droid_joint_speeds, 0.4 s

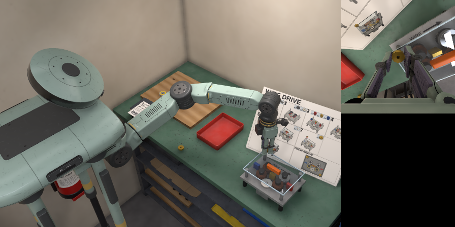R joints 1 107 91 67 74 96 -42, 732 -359 138, 0 0 -100, -46 -89 0, 26. Torso joints 615. Camera -168 -1031 1335, 42 62 -66, 77 -63 -10

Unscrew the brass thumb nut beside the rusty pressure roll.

[0.01, 0.10, 0.15, 0.00, -0.15, -0.09, -2.02, 0.85, 0.000]
